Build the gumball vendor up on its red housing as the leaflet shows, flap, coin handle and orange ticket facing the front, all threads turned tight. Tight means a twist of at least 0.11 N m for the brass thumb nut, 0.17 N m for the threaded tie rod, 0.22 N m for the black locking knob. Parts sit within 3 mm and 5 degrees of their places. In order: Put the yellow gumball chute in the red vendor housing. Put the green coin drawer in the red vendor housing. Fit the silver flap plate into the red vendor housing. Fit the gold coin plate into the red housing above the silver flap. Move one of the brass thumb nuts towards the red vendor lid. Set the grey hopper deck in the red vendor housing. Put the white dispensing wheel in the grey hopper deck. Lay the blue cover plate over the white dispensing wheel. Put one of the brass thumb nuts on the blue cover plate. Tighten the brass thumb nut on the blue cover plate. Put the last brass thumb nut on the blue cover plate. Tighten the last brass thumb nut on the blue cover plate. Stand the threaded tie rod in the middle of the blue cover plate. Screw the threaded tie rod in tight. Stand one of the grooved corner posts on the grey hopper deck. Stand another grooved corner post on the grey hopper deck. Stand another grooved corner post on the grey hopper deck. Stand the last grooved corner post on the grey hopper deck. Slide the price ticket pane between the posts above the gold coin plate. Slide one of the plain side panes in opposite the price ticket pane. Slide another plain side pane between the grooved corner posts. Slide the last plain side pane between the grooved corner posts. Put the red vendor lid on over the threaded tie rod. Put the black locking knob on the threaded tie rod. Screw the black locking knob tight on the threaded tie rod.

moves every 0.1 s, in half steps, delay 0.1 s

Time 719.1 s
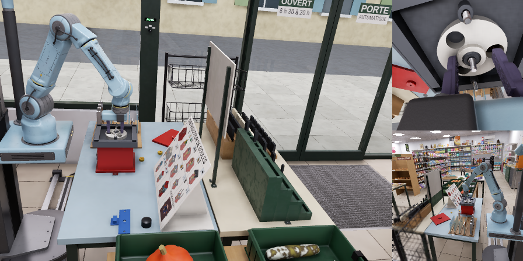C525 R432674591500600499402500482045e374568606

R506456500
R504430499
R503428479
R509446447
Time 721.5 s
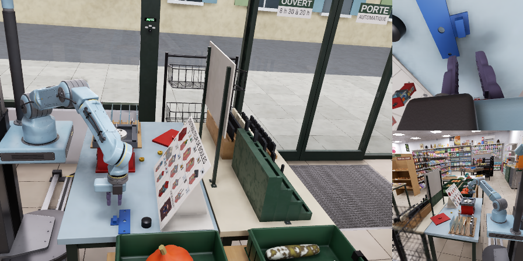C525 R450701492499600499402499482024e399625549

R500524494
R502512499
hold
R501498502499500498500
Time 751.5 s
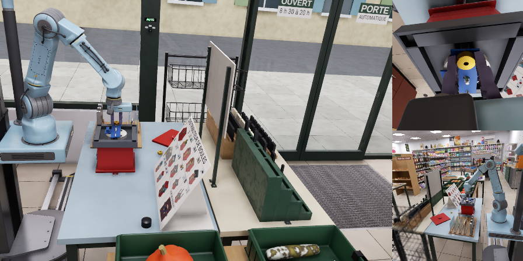C525 R423670603500600500599500514022e362564600

R501500510500602500500
R501500510500604500500
R504500510500604500500
R505500509500604500500
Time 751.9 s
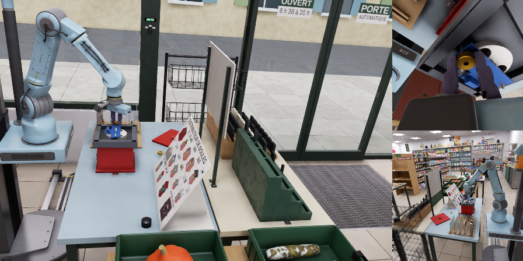C525 R423670605500600500581500442022e363564604

R507500508500604500500
R508500506500602500500
R510500505500604500500
R510500502500604500500e508502506
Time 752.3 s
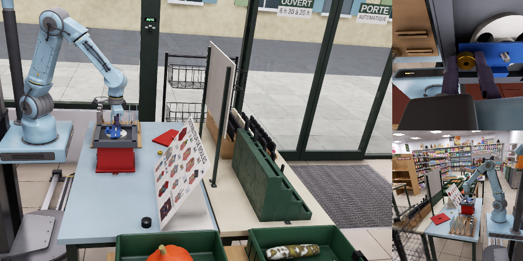C525 R425670606501600500517500401022e365564608

R510500502500608500500
R510500499500608500500
R509500498500608500500
R509500495500608500500
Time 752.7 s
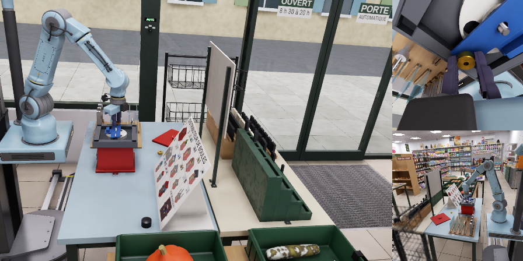C525 R427670605501600499441500419022e366564610

R508500493503608500500
R506500492502608499500
R503500492500608500500
R502500490500610500500
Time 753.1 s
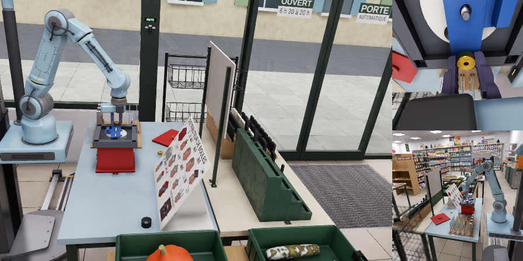C525 R428670603501600499401501489022e368565613

R501500492500610500500
R498500491500610500500
R496500493500610500500
R495500494500594500500
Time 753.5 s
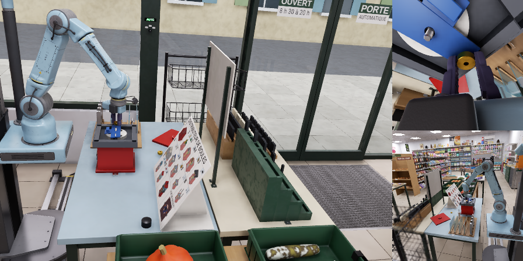C525 R428670601500600499425501566022e368565616

R496500495500572500510
R499500496500542500508
R503500495500516500500
R505500496500486500500
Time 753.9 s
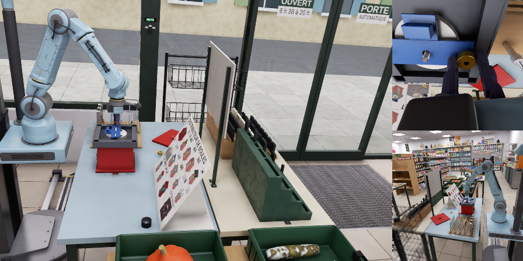C525 R427670600500600499461501592030e368565618

R506500500500458500500e501500486
R508500506500428500500
R508500509500404500500
R506500513500392500500
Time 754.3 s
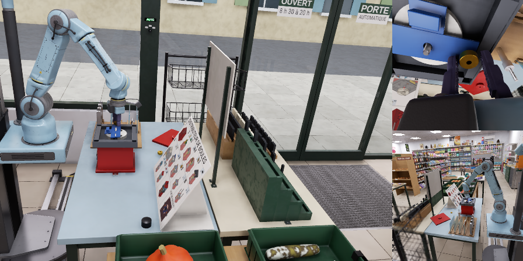C525 R428670601500600499429501570030e369565615

R506500513500386500500
R503500513500386500500
R500500516500386500500
R496500514500388500500
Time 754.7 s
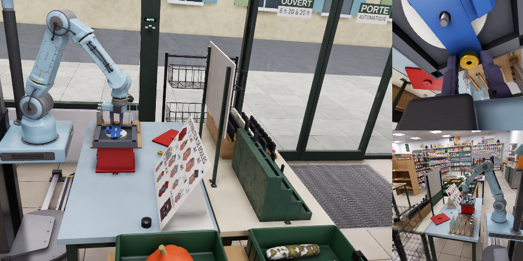C525 R429670603501600499400501493030e368565612

R493500514500386500500
R491500511500390500500
R488500510500390500500
R488500508500390500500
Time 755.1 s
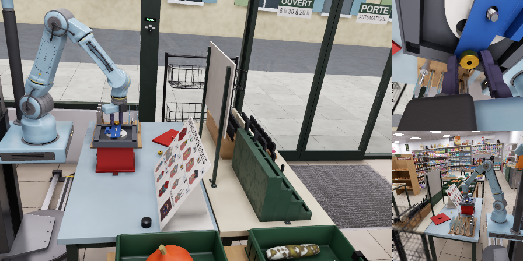C525 R428670606501600500439500420030e366564610

R488500505500392500500
R487500501500394500500e487498479
R485500498500396500500
R486500493500398500500
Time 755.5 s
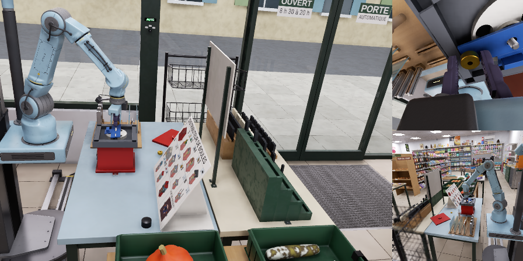C525 R425670607500600500516500401030e364564606

R489500494500398500500
R491500492500398500500
R491500489500398500500
R492500488502398499500
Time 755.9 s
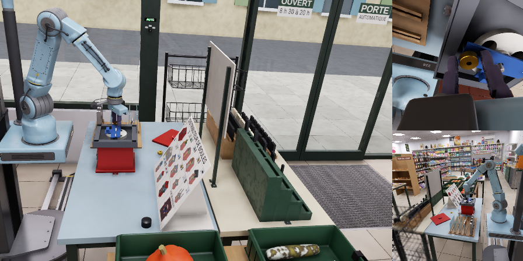C525 R423670606500600500580500441030e362564603

R497500487502396499500
R499500487500398500500
R501500489500410500500
R502500490500430500500
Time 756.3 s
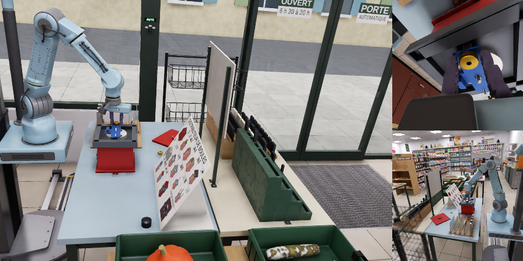C525 R422670603500600500599500514030e361564599

R503500495500460500500
R506500500500484500470
R504500502
hold
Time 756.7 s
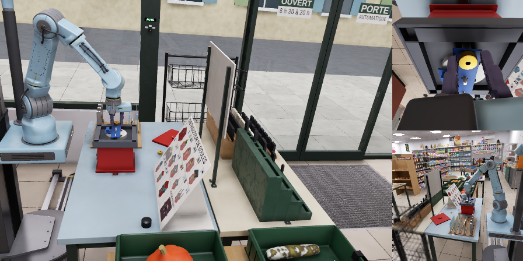C525 R423670602500600500592500539028e362565597

hold
hold
hold
R498500501500524500500
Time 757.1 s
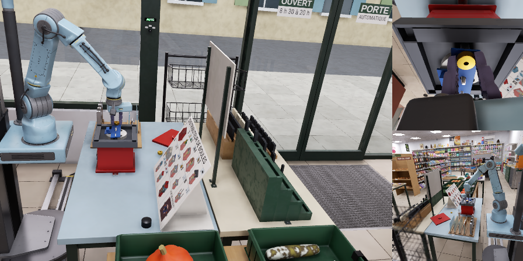C525 R423670602500600500592500539022e362565597

R498500504500552500500
R498502507500576500500
R498502510500594500500
R501502510500600500500e502498514
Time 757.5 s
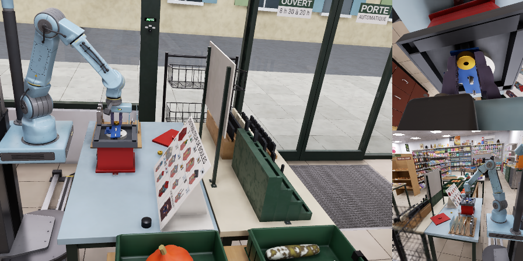C525 R423670603500600500600500496022e362564601

R502502511500602500500
R504502510500604500500
R505502509500604500500
R507502508500602500500
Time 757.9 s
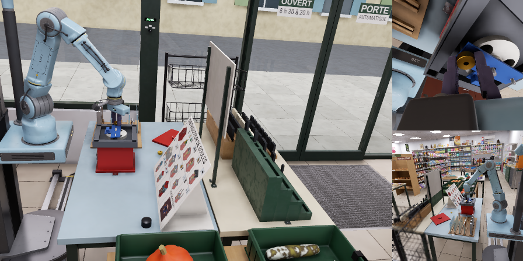C525 R424670605501600500568500427022e363564605

R508502506500602500500
R510502505500602500500
R511502504500606500500
R511502501500608500500
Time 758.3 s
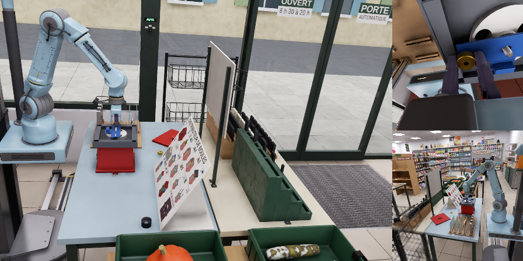C525 R426670606501600500498500400022e365564608

R510502499502608499500
R510502496502608499500
R509502495503608500500
R508502493503610500500
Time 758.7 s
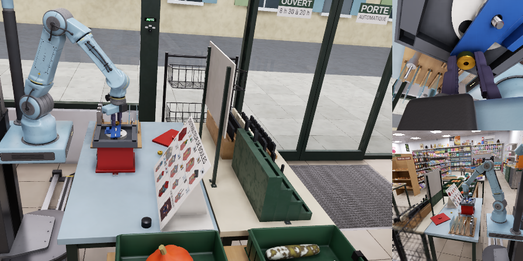C525 R428670605501600499425500434022e367564611

R506502492500610500500e507502508
R505502490500612500500
R502502490502614499500
R499502490502612499500
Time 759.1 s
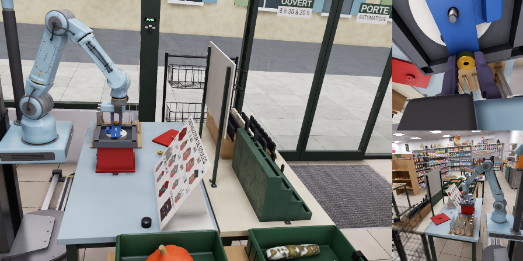C525 R428670603501600499400501500022e368565613

R498502491500610500500
R496502493500608500500
R496502493502592499500
R496502495502570499510
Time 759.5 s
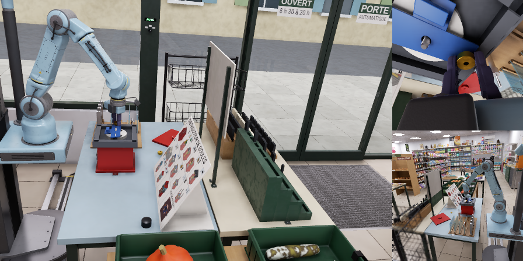C525 R427670601500600499440501580022e368565617

R499500496500540500508
R503500495
R505500496500482500500
R506500500500456500500
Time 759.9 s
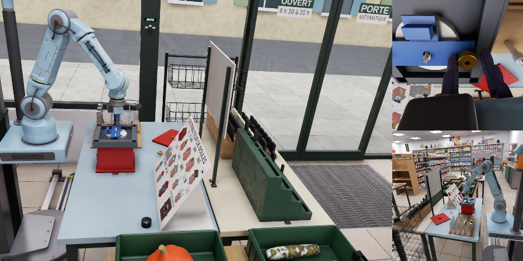C525 R427670600500600499460501591030e369565617

R507500508499428498500
R509500511500402500500
R508500512500390500500
R506500513500386500500
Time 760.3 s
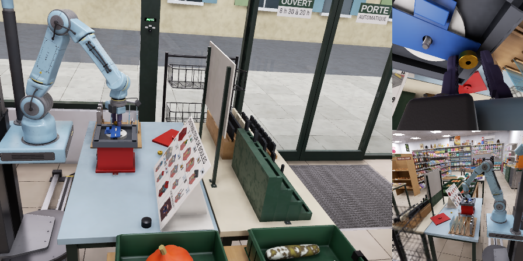C525 R429670601500600499415501552030e369565615

R502500514500386500500e496498480
R500500516500386500500
R496500514500386500500
R493500514500386500500
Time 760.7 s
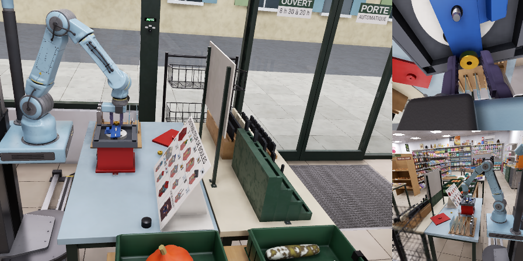C525 R429670604501600500402501480030e368565612

R491500511500390500500
R489500509500392500500
R488500508500392500500
R487500503500394500500
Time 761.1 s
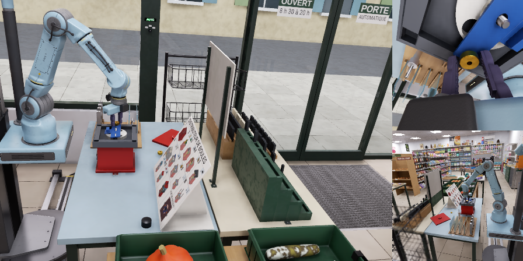C525 R427670607501600500459500409030e366564609

R484500500499394498500
R486500499499396498500
R488500495500396500500
R488500492500396500500e492500478
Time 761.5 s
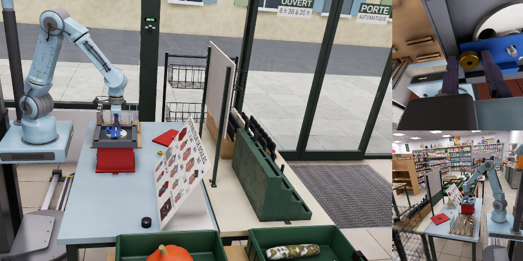C525 R424670607501600500537499407030e364564606

R489500491500398500500e490500477
R491500489500396500500
R495500488500398500500
R497500487500398500500
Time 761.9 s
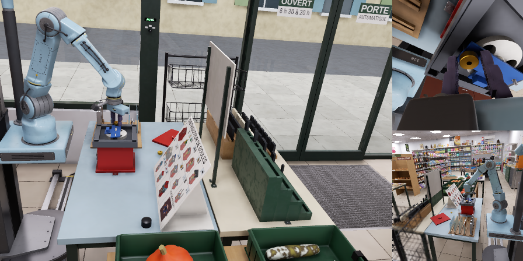C525 R422670605500600500587500451030e362564602

R499500487500398500500
R501500489500412500500
R502500490500434500500
R505500496500460500500
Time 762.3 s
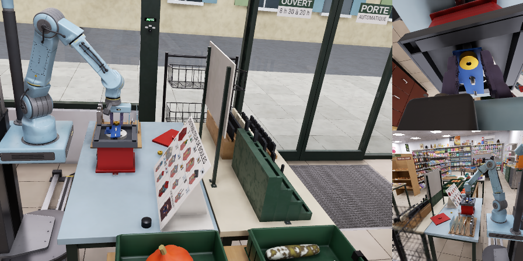C525 R422670602500600500596500528030e362564598

R506500500500484500470
hold
hold
hold
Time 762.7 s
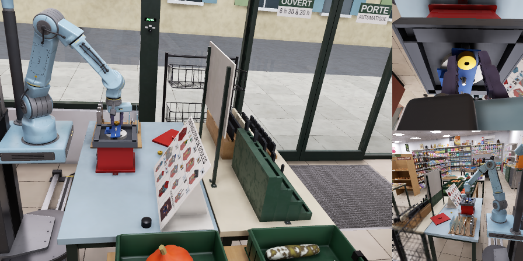C525 R423670602500600500592500539024e362565597

hold
hold
R498500501500524500500
R498500504500552500500
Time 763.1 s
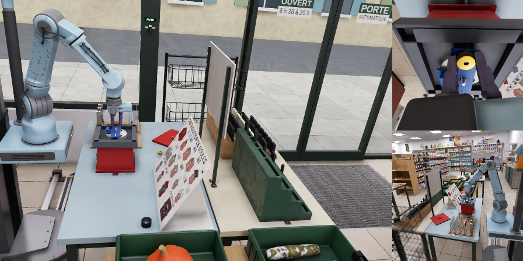C525 R423670602500600500592500539022e362565597

R498502507500576500500
R498502510500594500500
R501502510500602500500
R502502511500604500500
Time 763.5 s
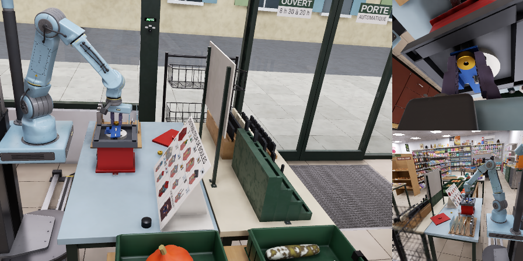C525 R423670604500600500597500477022e363564602

R504502510500602500500
R505502509500604500500
R507502508500602500500
R508502506500604500500
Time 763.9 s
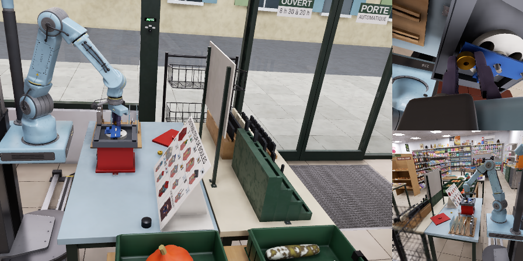C525 R424670606501600500553499415022e364564606

R510502505502604499500
R511502504502606499500e508502506
R511502501501608502500
R510502499501608502500
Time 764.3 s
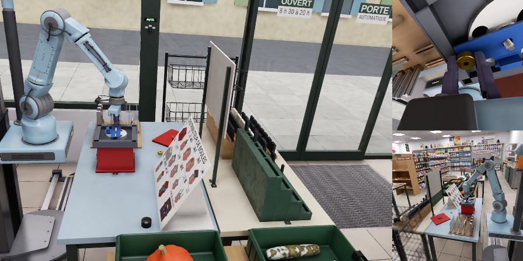C525 R426670606501600499477500403022e366564608

R510502496500610500500
R509502495502606499500
R508502493502606499500
R506502492502610499500
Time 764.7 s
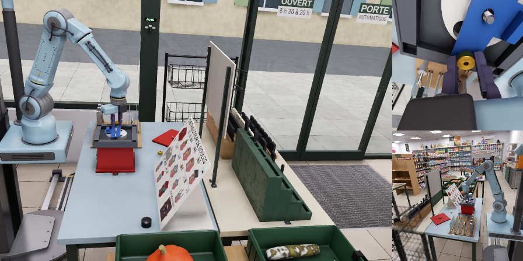C525 R428670604501600499414500450022e367565611

R505502490502612499500
R502502490502614499500
R499502490502614499500
R498502491502612499500
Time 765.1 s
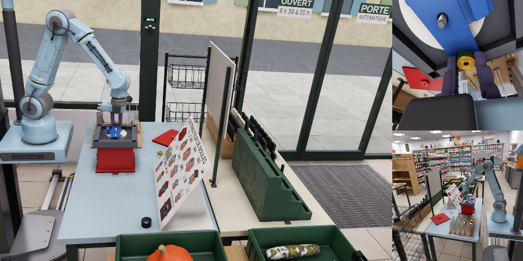C525 R428670602501600499405501532022e368565615

R496502493500612500500
R496502493500594500500
R498500494502566499510
R500500494502536499508
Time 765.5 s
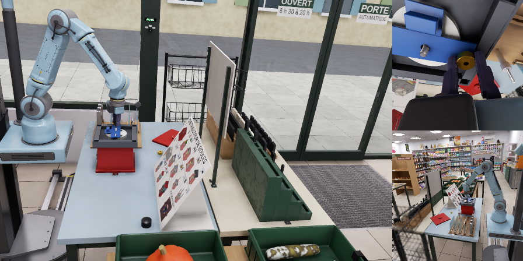C525 R427670601500600499452501588022e368565618

R503502495500510500500
R504500499500480500500e501500489
R505500503500454500500
R507500505499424498500
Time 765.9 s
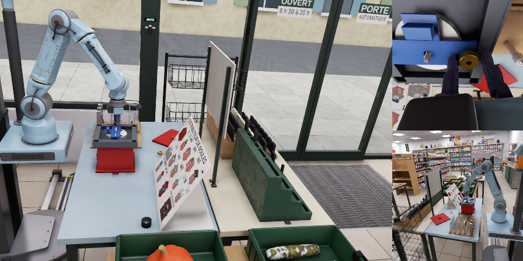C525 R428671600500600499451501587030e369565616

R509500511499400498500
R508500512500390500500
R506500513500388500500
R503500516500386500500
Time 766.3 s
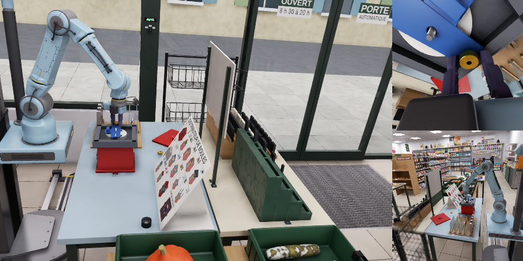C525 R429671602501600499405501531030e369565613

R498500515500388500500
R495500512498388501500
R493500514498386501500
R491500511500388500500
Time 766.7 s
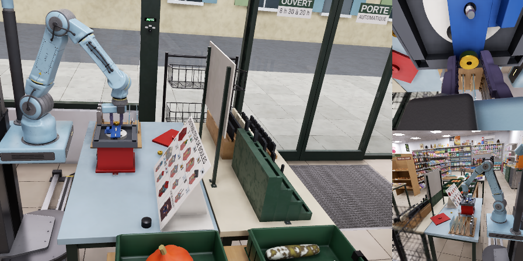C525 R429671605501600499414500448030e368565611

R488500508500392500500
R487500506499394498500
R487500506500392500500e487498479
R486500499500394500500
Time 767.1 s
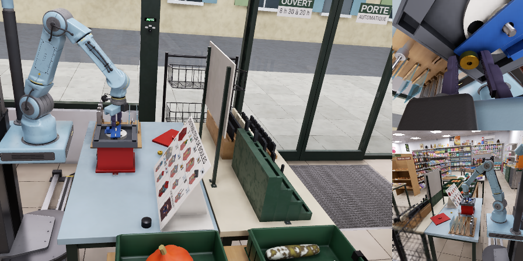C525 R426671607501600500480500402030e365564608

R486500496500394500500
R487500498500396500500
R489500494500398500500
R491500489500396500500
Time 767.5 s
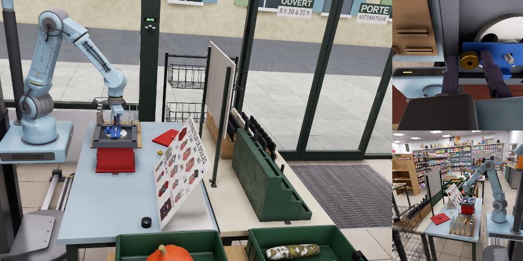C525 R423671607500600500556500417030e363564604

R491500489500398500500
R494500487500398500500
R498500486500398500500
R499500487500400500500
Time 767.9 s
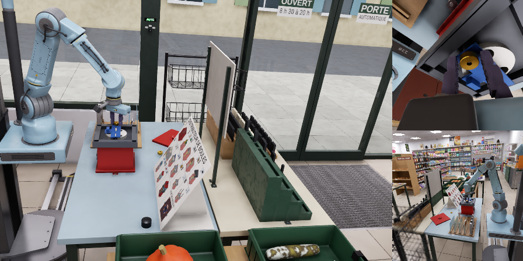C525 R422671604500600500598500480030e362564600

R501500489500416500500
R503500492500436500500
R505500496502464499500e501504483
R504500502502488499470
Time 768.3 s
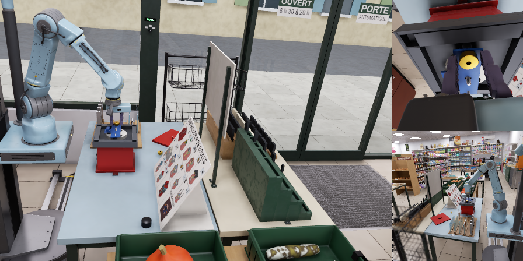C525 R422671602500600499593500537030e362565597

R503500500500498500500
hold
hold
hold
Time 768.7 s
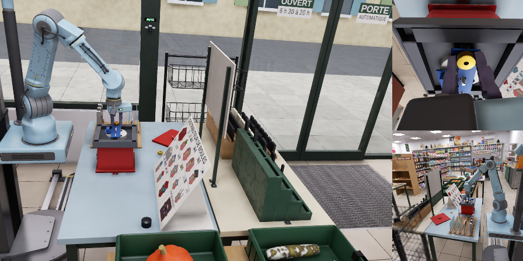C525 R423670602500600500592500539022e362565596

hold
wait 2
R497502503500524500500
R497502505500552500500
R497502508500578500500
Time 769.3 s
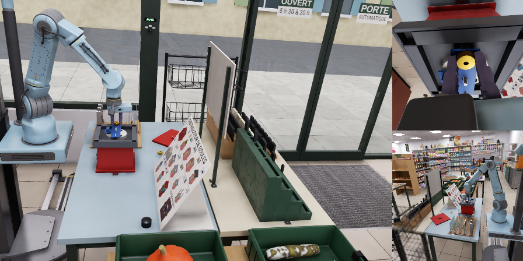C525 R423671602501600500596500527022e362565597

R498502510500594500500
R499502511500600500500
R502502511500604500500
R504502510500604500500
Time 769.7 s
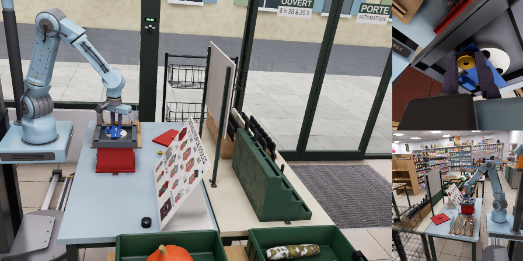C525 R423671604501600500587499450022e363564603

R506502510501604502500
R508502509501604502500
R509502508500604500500
R510502505500602500500
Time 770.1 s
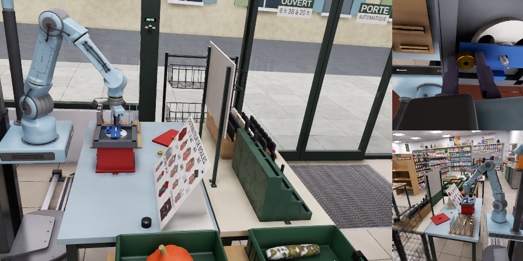C525 R425671606501600499527499404022e364564607

R511502504502606499500
R511502501502608499500
R510502499502610499500
R511502498502608499500e510502505
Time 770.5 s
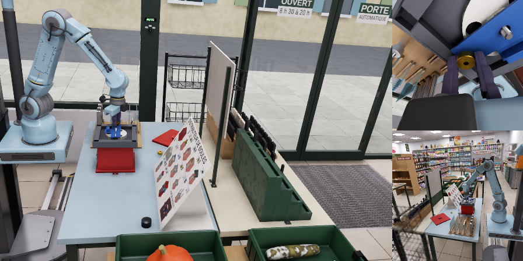C525 R427671606501600499450500414022e366564610

R509502495503608500500
R508502493503608500500
R506502492500610500500
R505502490500612500500
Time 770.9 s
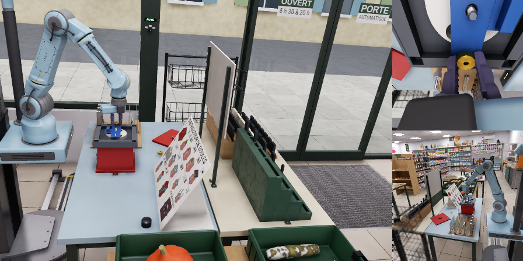C525 R428671604501600499402500479022e368565612

R502502490502612499500
R499502490502614499500
R496502490500614500500
R495502491500612500500
